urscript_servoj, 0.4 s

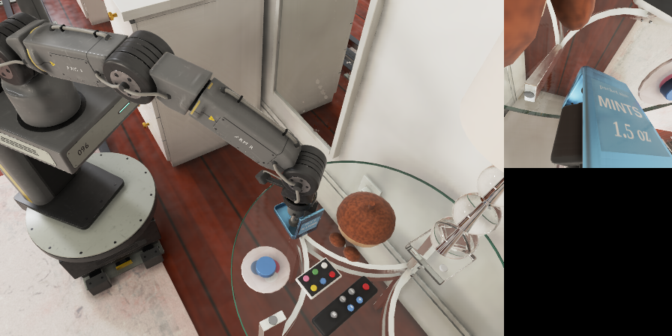R joints 1 74 5 46 -5 60 1, 708 11 0, 0 0 -100, 4 -100 0, 40. Torso joints 273. Base. Camera 790 -421 741, -25 57 -78, 91 41 1
servoj([0.0197, 1.2882, 0.0897, 0.8041, -0.0957, 1.0556, 0.0158])
rq_move(0)
set_torso([0.273])
set_base([0.000, 0.000, 0.0000])

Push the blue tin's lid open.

servoj([0.0214, 1.1812, 0.0892, 0.9134, -0.0913, 1.0533, 0.0293])
set_base([0.000, 0.000, -0.0001])
